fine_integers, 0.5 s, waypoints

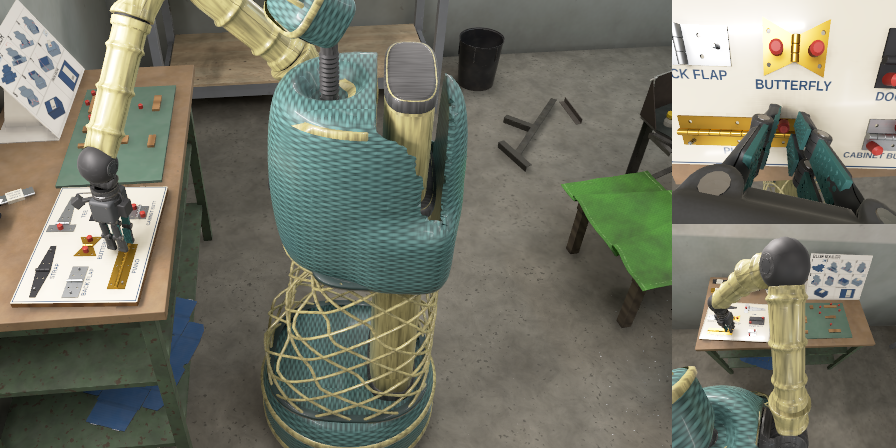R 556 150 48, 0 0 -100, -20 -98 0, 20. Base. Camera -41 1354 1208, 4 -74 -67, -100 -5 0
55614,15008,4820,-31245,3081,6,2013,0,0,0

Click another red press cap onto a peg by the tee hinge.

56062,13589,6771,-31254,3092,1,2305,1,1,1
